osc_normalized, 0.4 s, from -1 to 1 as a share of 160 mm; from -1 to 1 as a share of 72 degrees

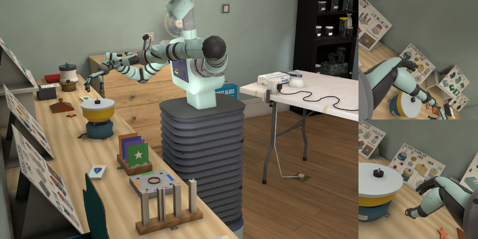R 476 -248 189, 18 39 -90, 97 9 23, 51, tips 13 8 105, 18 71 106, 3 71 105. L 432 83 413, 28 -96 -5, -90 -28 33, 81, tips 13 10 103, 18 -89 104, 3 -89 105. Base. Camera 923 1859 783, -38 -86 -34, -91 41 -2

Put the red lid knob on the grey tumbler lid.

[-0.089, -0.194, -0.121, -0.087, -0.011, 0.205, -0.26, 0.000, 0.000, 0.000, 0.000, 0.000, 0.000, 0.000, 0.000, 0.000, 0.000, -0.002, 0.000, 0.000, 0.000, 0.000, -1.00, 0.000, 0.000, 0.000, 0.000, 0.000, 0.000, 0.000, 0.000, 0.000, 0.000, 0.000, 0.000]
